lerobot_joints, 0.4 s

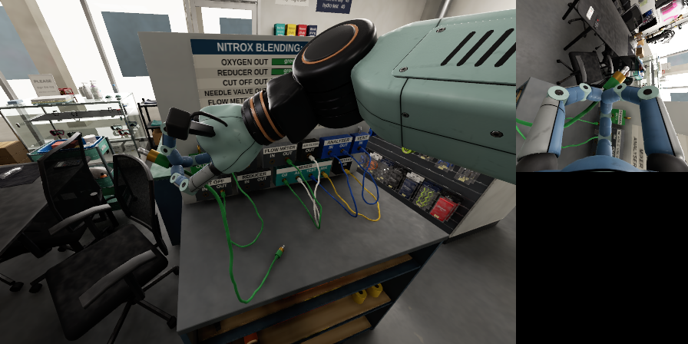R joints -12 -26 105 50 56 -7, 349 232 413, 41 76 -51, 88 -19 43, 0, tips 0 -7 133, 6 4 128, -4 10 134. Torso joints 149. Base. Head -17 32. Camera 68 183 562, 81 -25 -53, -30 -95 0
{"j1.pos": -12.0, "j2.pos": -26.0, "j3.pos": 105.3, "j4.pos": 49.9, "j5.pos": 56.0, "j6.pos": -6.8, "grip.pos": 0, "thumb_x.pos": 0.0, "thumb_y.pos": -6.7, "thumb_z.pos": 133.4, "index_x.pos": 6.4, "index_y.pos": 3.8, "index_z.pos": 128.1, "middle_x.pos": -3.8, "middle_y.pos": 9.7, "middle_z.pos": 134.5, "t1.pos": 149.0, "forward.pos": 0.0, "left.pos": 0.0, "turn_left.pos": 0.0, "pan.pos": -17.3, "tilt.pos": 31.7}

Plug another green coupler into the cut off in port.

{"j1.pos": -22.9, "j2.pos": -20.0, "j3.pos": 110.5, "j4.pos": 30.5, "j5.pos": 38.1, "j6.pos": 13.3, "grip.pos": 10, "thumb_x.pos": 0.0, "thumb_y.pos": 13.2, "thumb_z.pos": 116.4, "index_x.pos": -9.3, "index_y.pos": -5.3, "index_z.pos": 114.2, "middle_x.pos": 17.9, "middle_y.pos": -10.4, "middle_z.pos": 107.3, "t1.pos": 149.0, "forward.pos": 0.1, "left.pos": 0.0, "turn_left.pos": 0.0, "pan.pos": -17.3, "tilt.pos": 31.7}
